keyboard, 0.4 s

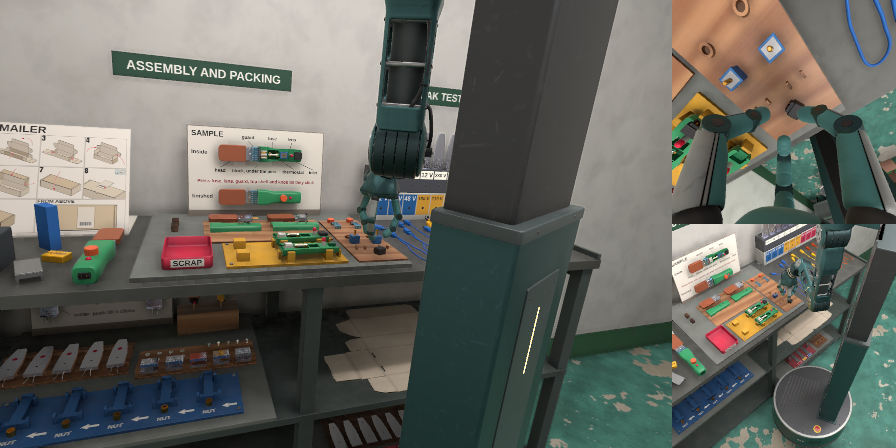R 122 284 980, -1 100 0, 64 0 -77, 38, tips 0 -28 153, 24 14 153, -24 14 153. Base. Camera 357, 2 27 96, 100 -8 0

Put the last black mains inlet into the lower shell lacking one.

> d7 f12 s1 e1
